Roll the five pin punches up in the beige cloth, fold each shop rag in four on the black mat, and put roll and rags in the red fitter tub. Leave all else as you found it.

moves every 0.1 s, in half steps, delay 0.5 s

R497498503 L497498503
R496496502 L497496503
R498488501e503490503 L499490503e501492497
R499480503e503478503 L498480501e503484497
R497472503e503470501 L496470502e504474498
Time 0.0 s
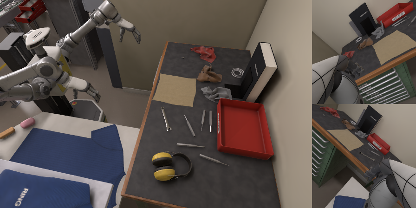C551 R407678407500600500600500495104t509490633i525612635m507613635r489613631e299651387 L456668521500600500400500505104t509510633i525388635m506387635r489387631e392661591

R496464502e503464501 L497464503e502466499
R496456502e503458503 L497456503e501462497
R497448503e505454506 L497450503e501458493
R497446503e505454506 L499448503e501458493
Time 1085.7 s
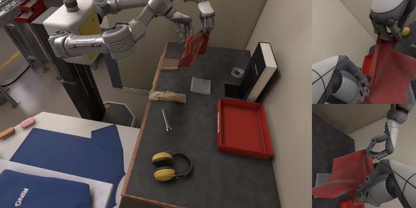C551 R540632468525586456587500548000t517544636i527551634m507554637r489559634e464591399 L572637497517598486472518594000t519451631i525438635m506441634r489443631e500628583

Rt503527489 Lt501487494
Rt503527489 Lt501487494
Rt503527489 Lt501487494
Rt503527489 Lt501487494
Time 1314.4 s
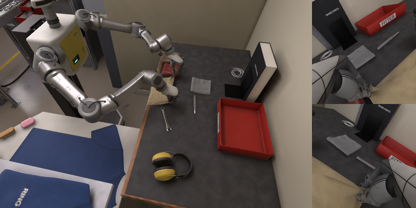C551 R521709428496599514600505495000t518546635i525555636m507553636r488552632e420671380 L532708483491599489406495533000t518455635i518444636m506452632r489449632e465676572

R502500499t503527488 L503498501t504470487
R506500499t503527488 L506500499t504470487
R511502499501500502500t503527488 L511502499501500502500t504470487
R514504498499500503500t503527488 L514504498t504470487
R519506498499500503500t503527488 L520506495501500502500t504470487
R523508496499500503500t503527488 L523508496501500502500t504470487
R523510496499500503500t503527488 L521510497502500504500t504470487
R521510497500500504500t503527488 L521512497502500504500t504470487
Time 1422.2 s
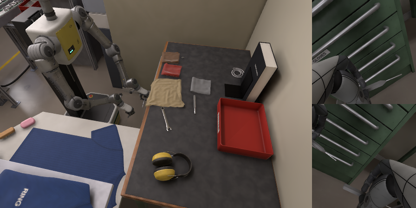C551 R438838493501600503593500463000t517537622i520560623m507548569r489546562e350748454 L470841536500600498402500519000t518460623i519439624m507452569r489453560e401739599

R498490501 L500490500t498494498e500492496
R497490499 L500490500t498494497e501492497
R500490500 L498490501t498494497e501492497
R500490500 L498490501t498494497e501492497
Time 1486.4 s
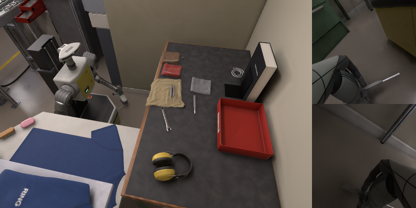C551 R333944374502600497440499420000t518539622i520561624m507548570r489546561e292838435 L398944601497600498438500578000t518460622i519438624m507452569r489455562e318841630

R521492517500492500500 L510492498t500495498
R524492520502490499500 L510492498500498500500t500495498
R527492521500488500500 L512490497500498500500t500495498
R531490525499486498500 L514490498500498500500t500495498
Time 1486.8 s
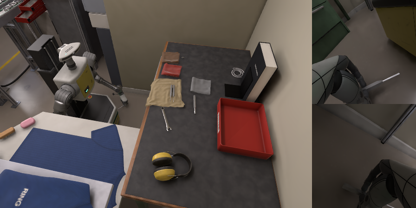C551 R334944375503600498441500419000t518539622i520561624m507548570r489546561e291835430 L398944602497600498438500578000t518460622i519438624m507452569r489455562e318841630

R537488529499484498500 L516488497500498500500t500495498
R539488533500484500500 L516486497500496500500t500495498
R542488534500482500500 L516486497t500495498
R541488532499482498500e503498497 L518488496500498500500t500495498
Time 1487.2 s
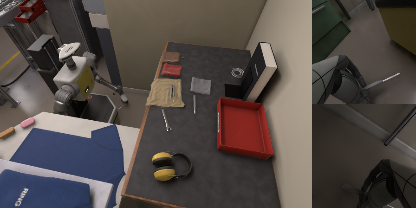C551 R339943379503600499447500415000t518539622i520561624m507548570r489546561e291836431 L400942601497600498437500577000t518460622i519438624m507452569r489455562e318841629

R541488532501482497500 L518488496500498500500t500495498
R541488532502482499500 L518486496500496500500t500495498
R541488532500482500500 L518486496t500495498
R541486532499484498500 L520488495499498498500t500495498
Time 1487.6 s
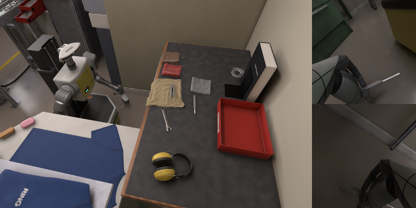C551 R347940386503600498457500410000t518539622i520561624m507548570r489546561e291836432 L404940601497600498435500576000t518460622i519438624m507452569r489455562e319842628

R540488535501484497500 L519488494499498498500t500495498
R538490535502482499500 L517488494500496500500t500495498
R540488535500482500500e512504497 L516490493t500495498
R539488537500484500500e514504496 L518490492500498500500t500495498
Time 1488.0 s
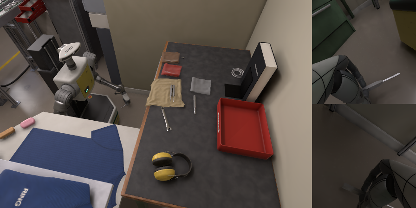C551 R356938393504600499470500405000t518539622i520561624m507548570r489546561e292837432 L408937600497600498433499574000t518460622i519438624m507452569r489455562e321843627

R539490537499484498500e513504500 L520490491500498500500t500495498
R538490535499484498500e514506502 L518492492500498500500t500495498
R537490538502484499500e514506502 L517492490500496500500t500495498
R537490538502484499500e514506502 L517492488500494500500t500495498
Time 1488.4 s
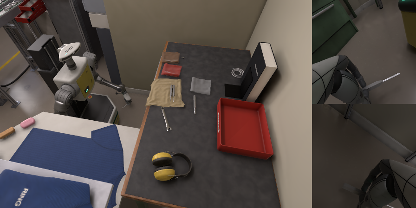C551 R365936400505600500483500401000t518539622i520561624m507548570r489546561e294838432 L412935599497600498432500573000t518460622i519438624m507452569r489455562e322844626

R537492538500484500500e514506502 L517492490500494500500t500495498
R535492537500482500500e513506500 L517492490500492500500t500495498
R533492538501480497500e513504499 L519492489500492500500t499495498
R533492538501480497500e513502499 L518494487499492498500t499495498
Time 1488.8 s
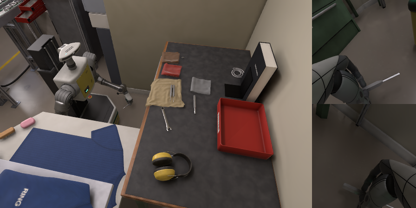C551 R373934408505600500495500400000t518539622i520561624m507548570r489546561e297839432 L416934597497600498431499572000t518460622i519438624m507452569r489455562e325845624

R533492538500480500500e515502500 L517494488499492498500t499495498
R534494540500480500500e515504500 L517494488500494500500t499495498
R534494540502480499500 L517494488500494500500t499495498
R532494540502480499500 L517494488500494500500t499495498e510504489
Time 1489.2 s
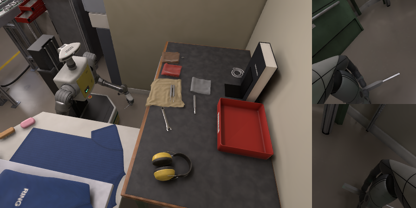C551 R382932417505600501510500400000t518539622i520561624m507548570r489546561e300840433 L420932594497600497426499568000t518460622i519438624m507452569r489455562e326847620

R531494543502480499500 L518494487500494500500t499495498e512502497
R533494542499480498500 L518494487500492500500t499495498e513502499
R533494542499480498500 L516494486498492501500t499495498e510504498
R531494543502480499500 L516494486499494498500t499495498e512502497
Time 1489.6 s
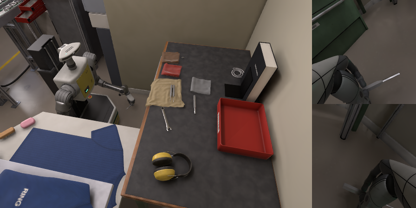C551 R388931425505600501523500403000t518539622i520561624m507548570r489546561e304841433 L423931592497600497423500564000t518460622i519438624m507452569r489455562e328848616

R532494545502482499500 L516496486499494498500t499495498e512502497
R533494542502482499500 L516496486500494500500t499495498e514504496
R531494543500480500500 L516496486500494500500t499495498e514504496
R531494543500480500500 L517494488500494500500t499495498e514504496
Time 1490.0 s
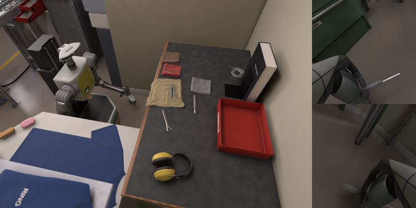C551 R396930434505600502538500407000t518539622i520561624m507548570r489546561e308842434 L427930589497600496420499560000t518460622i519438624m507452569r489455562e330849615

R531494543502482499500 L516494486498494501500t499495498e514502496
R533494542501482497500 L516494486498494501500t499495498e513502494
R531494543501480497500 L516494486500494500500t499495498e513502494
R531494543500480500500e536500492 L518496487499494498500t499495498e513504494
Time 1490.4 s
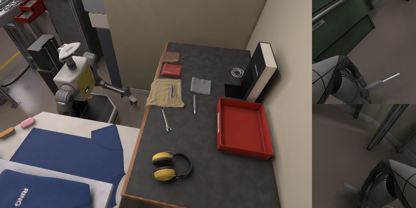C551 R403930444505600503550500414000t518539622i520561624m507548570r489546561e313843435 L431930586497600496417500556000t518460622i519438624m507452569r489455562e333850614

R533494542500482500500e548496485 L518496487499494498500t499495498e514504496
R533494542502482499500e544496491 L516496486500494500500t499495498e514502496
R531494543502482499500e536500501 L516494486500494500500t499495498e513502494
R531494543502480499500 L516494486500494500500t499495498e513502494
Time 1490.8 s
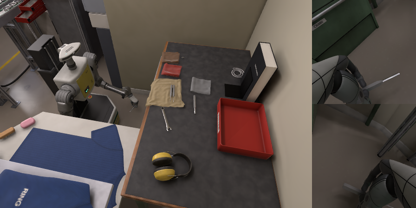C551 R409929453505600504562500422000t518539622i520561624m507548570r489546561e318844436 L434929583496600495415499552000t518460622i519438624m507452569r489455562e336850613

R529494540500482500500 L517494488500494500500t499495498e514502496
R527494534500484500500 L515496489500494500500t499495498e513502499
R521496532502486499500 L511496491t499495498e511500499
R520496528502488499500 L509496491499496498500t499495498e510500502
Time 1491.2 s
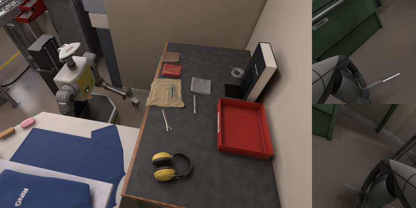C551 R416928463505600505573500431000t518539622i520561624m507548570r489546561e328844434 L438929580497600494412500548000t518460622i519438624m507452569r489455562e339851612

R517496523500490500500 L508496494t499495498e509500505
R513496518500492500500 L506496495500498500500t499495498e509500505
R510496513502494499500 L505496496t499495498
R506496508 L503496497500498500500t499495498
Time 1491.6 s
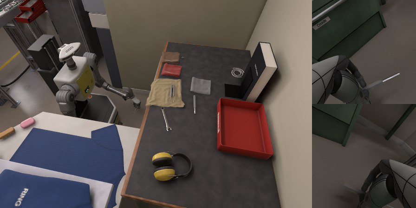C551 R422928471504600505581500442000t518539622i520561624m507548570r489546561e333844436 L441928577496600494410499544000t518460622i519438624m507452569r489455562e341851611

R502496504500498500500 Lt499495498
R501498502 L502498499t499495498
Lt499495498
R500498500 L500498500t499494498
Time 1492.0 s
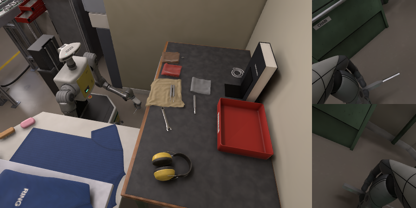C551 R426927476504600506585500448000t518539622i520561624m507548570r489546561e337845437 L443927576497600494410500543000t518460622i519438624m507452569r489455562e343851612

Lt499495498
Lt499495498
Lt499495498
Lt499495498
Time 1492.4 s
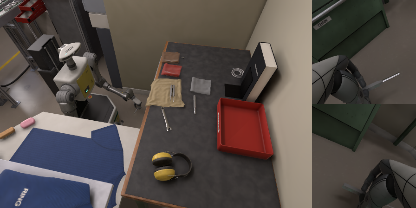C551 R426927477503600506586500449000t518539622i520561624m507548570r489546561e337845437 L444927575497600494409500542000t518460622i519438624m507452569r489455562e343851612

R500496500 Lt499495498
L500496500t499495498
R500496500 L500494500t499495498
R499494498 L500494500t499495498
R499492498e501494502 L500494500t499494498e502492504
R500492500e502492504 L500492500t499494498e503490503
R500492500e502492504 L500492500t499495498e502492499
R500492500e501494502 L498492501t499495498e500494500
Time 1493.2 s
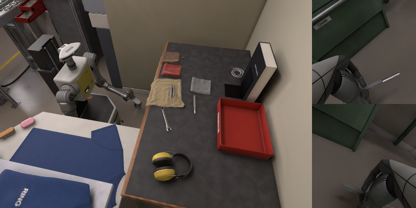C551 R426927477503600506586500449000t518539622i520561624m507548570r489546561e337845437 L443927575497600494409500542000t518460622i519438624m507452569r489455562e343851612

R500492500e501494502 L498490501t499495498e500494500
R498492501e503492501 L500490500t499495498e500492500
R498490501e502492499 L500490500t499495498e502492499
R500488500e502492499 L500490500t499495498e502492499
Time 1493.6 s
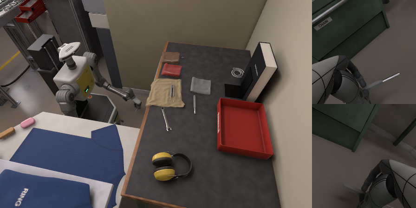C551 R427926477503600506586500448000t518539622i520561624m507548570r489546561e337843437 L444926575497600494409500542000t518460623i519438624m507452569r489455562e343850612

R500488500e501492502 L500490500t499495498e500492500
R500488500e501490502 L500488500t499495498e502490499
R500488500e501490502 L500488500t498495498e500490500
R500488500e503490501 L500488500t498495498e500490500
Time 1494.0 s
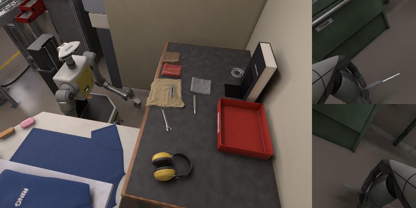C551 R426924477503600506586500449000t518539622i520561624m507548570r489546561e337841437 L443924575497600494409500542000t518460623i519438624m507452569r489455562e343848612

R500488500e502490499 L500488500t498495498e500490500
R500488500e500490500 L500486500t498495498e500490500
R500488500e501490502 L500486500t498495498e500490500
R500486500e501490502 L500488500t498495498e500488500
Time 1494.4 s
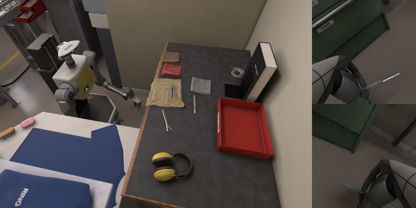C551 R426922477503600506586500449000t518539622i520561624m507548570r489546561e337839437 L443923575497600494409500542000t518460623i519438624m507452569r489455562e343846612

R500486500e500488500 L500488500t498495498e501488502
R498488501e502490499 L500488500t498495498e501490502
R500488500e502490499 L500488500t498495498e500490500
R500488500e501490502 L500488500t498495498e500490500
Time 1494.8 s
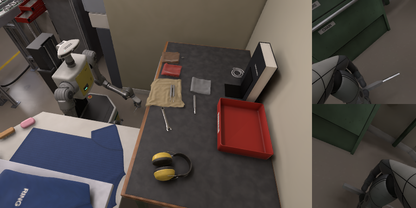C551 R427920477503600506586500449000t518539622i520561624m507548570r489546561e337837437 L443920575497600494409500542000t518460623i519438624m507452569r489455562e343844612

R500488500e501490502 L498488501t498495498e500490500
R498488501e500490500 L498488501t498495498e500490500
R500488500e502490499 L500488500t498495498e500492500
R500490500e500492500 L500488500t498495498e502492499
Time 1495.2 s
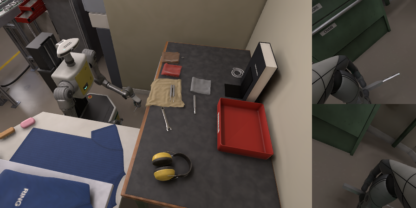C551 R426918477503600506586500449000t518539622i520561624m507548570r489546561e337835437 L444918575497600494409500542000t518460623i519438624m507452569r489455562e343841612

R499490498e500492500 L500490500t498495498e502492499
R500490500e500492500 L500490500t498495498e502492499
R500492500e501494502 L500490500t498495498e502494499
R500492500e501494502 L500492500t498495498e500494500
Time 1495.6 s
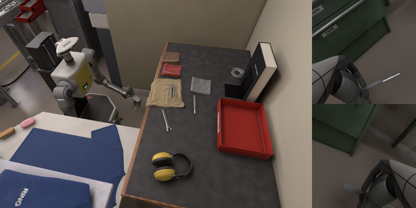C551 R426915477504600506586500449000t518539622i520561624m507548570r489546561e337833437 L443916575497600494409500542000t518460623i519438624m507452569r489455562e343839612

R498492501e502494499 L500492500t499495498e500494500
R498492501e502494499 Lt499494498e500496500
R500494500e500496500 L500494500t499495498
R500494500e501498502 L497494499t498495498
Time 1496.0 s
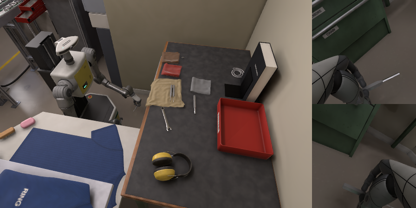C551 R427914477504600506586500449000t518539622i520561624m507548570r489546561e337831437 L444914575497600494409500542000t518460623i519438624m507452569r489455562e343837612

Re500498500 Lt499495498
R500496500 L500496500t499495498
Lt499495498
Lt499495498
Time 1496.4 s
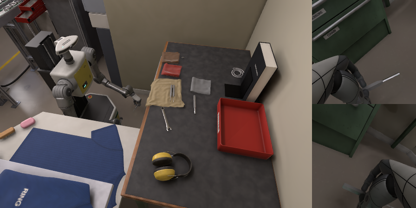C551 R426913477504600506586500449000t518539622i520561624m507548570r489546561e337830437 L444913575497600494409500542000t518460623i519438624m507452569r489455562e343836612

Lt499495498
Lt499495498
Lt499494498
Lt499494498
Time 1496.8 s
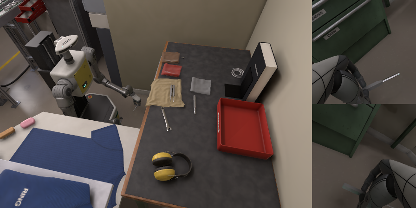C551 R426912477503600506586500449000t518539622i520561624m507548570r489546561e337830437 L443913575497600494409500542000t518460623i519438624m507452569r489455562e343836612

Re489506514 Lt499495498
Re467518539 Lt499495498
Re454526558 Lt499495498
Re452526568 Lt499495498
Re455522575 Lt499495498
Re461518579 Lt499495498
Re470514573 Lt499495498
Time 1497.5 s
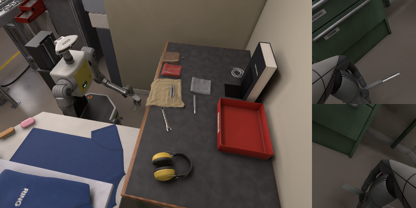C551 R427912477503600507586501449000t518539622i520561624m507548570r489546561e334831441 L443912575497600494409500542000t518460623i519438624m507452569r489455562e343836612

Lt499495498
Lt499495498
Lt499495498
Lt499495498
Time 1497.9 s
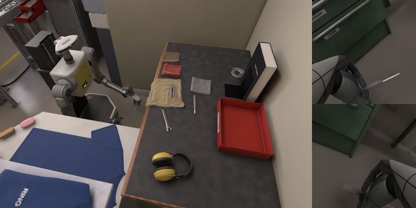C551 R427912477503600507586501449000t518539622i520561624m507548570r489546561e324836456 L443912575497600494409500542000t518460623i519438624m507452569r489455562e343836612

Lt499495498
Lt499495498e504498514
Lt499495498e514492540
Lt499495498e523486555
Lt499495498e527482560
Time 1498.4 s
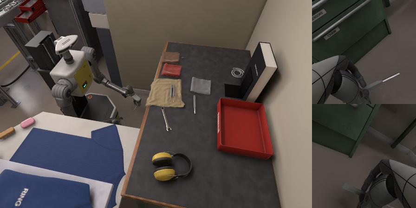C551 R427912477503600506586500449000t518539622i520561624m507548570r489546561e322837461 L443913575497600494409500542000t518460623i519438624m507452569r489455562e343836612

Lt499495498e529482553
Lt499495498
Lt499495498
Lt499495498
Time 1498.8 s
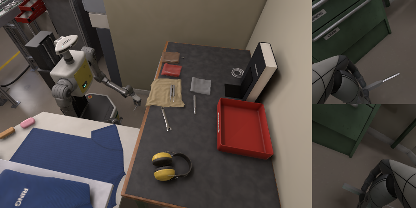C551 R427912477503600506586500449000t518539622i520561624m507548570r489546561e322837461 L443913575497600494409499542000t518460623i519438624m507452569r489455562e346834619

Lt499495498
Lt499495498
Lt499495498
Lt499495498
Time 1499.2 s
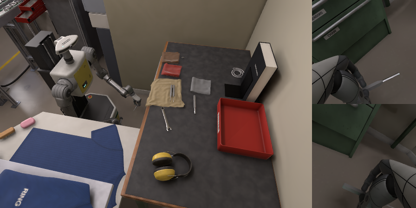C551 R427912477504600506586500449000t518539622i520561624m507548570r489546561e322837461 L443913575497600494409499542000t518460623i519438624m507452569r489455562e349832625

Lt499495498
Lt499495498
Lt499495498
L500496500t499495498
R500496500 Lt499495498
Lt499495498
Lt499495498
L498496501t499495498
R497496499 Lt499495498
L500496500t499495498
R500496500 L500496500t499494498
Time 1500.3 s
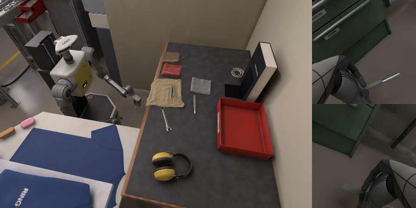C551 R427912477504600506586500449000t518539622i520561624m507548570r489546561e322837461 L444912575497600494409500542000t518460623i519438624m507452569r489455562e349832625

Lt499494498
R500496500e501494506 L500496500t499495498e503492503
Lt499495497
R500496500 L500494500t499495497
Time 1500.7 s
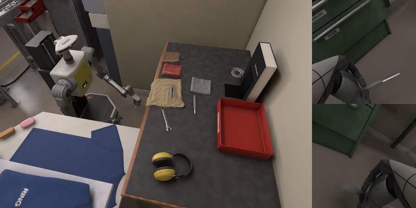C551 R426912477504600506586500449000t518539622i520561624m507548570r489546561e322837461 L443912575497600494409500542000t518460623i519438624m507452569r489455562e349832626

R500496500 Lt499495498
R500494500 L500494500t499494498
Lt499494498
R500494500 L500494500t499494498
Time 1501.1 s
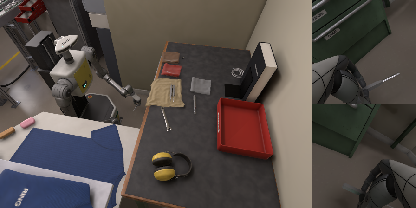C551 R426911477503600506586500448000t518539622i520561624m507548570r489546561e322836462 L444912576497600494409500542000t518460623i519438624m507452569r489455562e350831626

Re502492499 Lt499494498e502494499
R498496501 L498494501t499494498
R500496500 Lt499494498
R500494500 L500496500t499495498
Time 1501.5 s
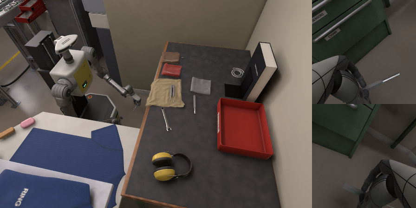C551 R427911477504600506586500449000t518539622i520561624m507548570r489546561e322836462 L444911575497600494409500542000t518460622i519438624m507452569r489455562e349831626

L500494500t499495498
R498494501e501492502 L500492500t499495498e502492499
R498494501 Lt499494498e501492497
R500494500 L499494498t499494498
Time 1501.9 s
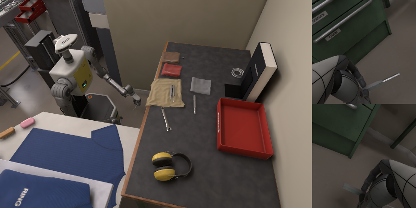C551 R426910477503600506586500449000t518539622i520561624m507548570r489546561e322835462 L443910575497600494409500542000t518460623i519438624m507452569r489455562e349830626

L499494498t499494498
R500494500 L500492500t499495497
R499492498e500492500 Lt499495497e503492501
R499492498e501490502 L500494500t499495498
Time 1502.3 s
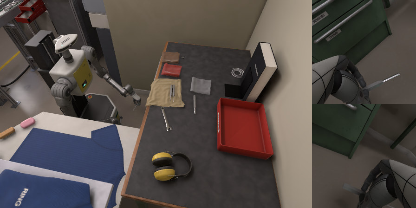C551 R426909477504600506586500448000t518539622i520561624m507548570r489546561e322834462 L443910576497600494409500542000t518460623i519438624m507452569r489455562e350829626

R500494500e503492501 L500492500t499494498
R500494500e502496499 L499492498t499494498
R500494500e500496500 L500492500t499494498
R498494501e500496500 L500492500t499494498
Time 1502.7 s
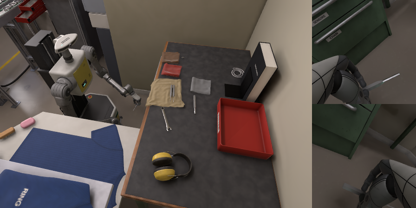C551 R426908477504600506586500449000t518539622i520561624m507548570r489546561e322834462 L443909575497600494409499542000t518460622i519438624m507452569r489455562e349828626

R498492501e500496500 L500492500t499494498
R500492500e500496500 Lt499494498
R500492500e502494499 L500494500t499495498
R500492500e502494499 L500492500t499495498
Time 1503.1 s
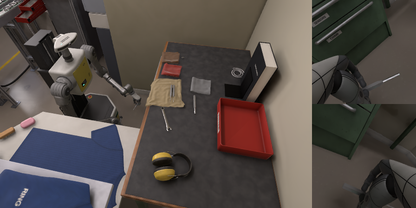C551 R427907477504600506586500449000t518539622i520561624m507548570r489546561e322832462 L443908575497600494409500542000t518460622i519438624m507452569r489455562e350827626

R500492500e500494500 L500490500t499495498
R500494500e501496502 L498492501t499494498
R500492500e500494500 L498492501t499494498
R500492500t502505498i500495498e500494500 L500492500t499494498
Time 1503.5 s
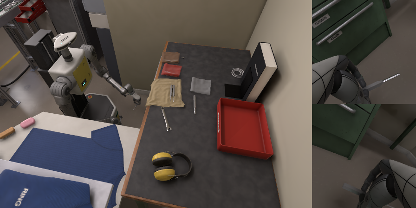C551 R426906477503600506586500449000t518539622i520561624m507548570r489546561e322831462 L444907575497600494409500542000t518460623i519438624m507452569r489455562e350826626

R500492500e500494500 L500492500t499495497
R500492500e500494500 L499492498t499495497
R499492498e500494500 L499490498t499495498
R497492499e500494500 L500490500t499494498
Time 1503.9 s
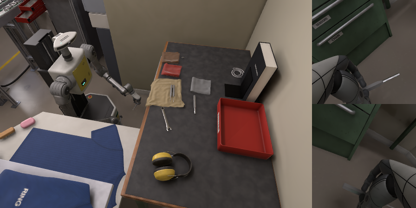C551 R427905477504600506586500449000t518539622i520561624m507548570r489546561e322830462 L443905576497600494409500542000t518460623i519438624m507452569r489455562e350825626

R498492501e500492500 L500492500t499494498
R500492500e502492499 L500492500t499494498
R500492500e502494499 L500492500t499494498
R500490500e500494500 L500490500t499494498
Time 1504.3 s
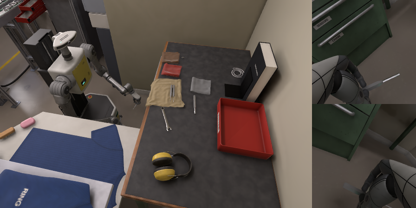C551 R427904477504600506586500449000t518539622i519561624m507548570r489546561e322829462 L443904575497600494409500542000t518460622i519438624m507452569r489455562e350824626

R500490500e500494500 L500490500t499495498
R500492500e500492500 L498490501t499495498
R500492500e500492500 L498490501t499495498
R500490500e500492500 L500490500t499494498
